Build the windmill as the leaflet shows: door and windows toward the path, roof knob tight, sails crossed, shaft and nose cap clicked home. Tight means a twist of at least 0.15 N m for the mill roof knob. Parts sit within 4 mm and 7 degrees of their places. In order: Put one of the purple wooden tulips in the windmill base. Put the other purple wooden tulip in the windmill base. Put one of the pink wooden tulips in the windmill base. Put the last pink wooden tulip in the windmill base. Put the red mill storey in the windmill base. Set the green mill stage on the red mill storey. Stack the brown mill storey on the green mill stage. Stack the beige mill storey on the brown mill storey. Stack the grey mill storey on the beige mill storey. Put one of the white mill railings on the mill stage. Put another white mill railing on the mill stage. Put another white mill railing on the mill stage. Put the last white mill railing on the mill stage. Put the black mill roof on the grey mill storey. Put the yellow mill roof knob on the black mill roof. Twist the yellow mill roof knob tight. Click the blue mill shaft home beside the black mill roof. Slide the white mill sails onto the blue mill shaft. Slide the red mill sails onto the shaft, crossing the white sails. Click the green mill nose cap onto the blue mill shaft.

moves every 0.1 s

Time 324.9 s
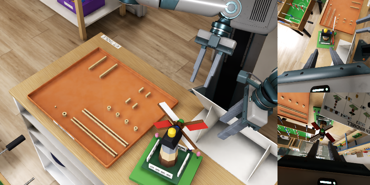C550 R552717445465570438587500450039e496666513 L563713397460591511526500596050e657676437

hold
hold
hold
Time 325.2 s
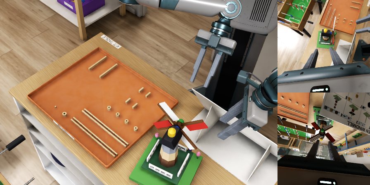C550 R552717445465570438587500450039e496666513 L563713397460591511526500596050e657676437

done
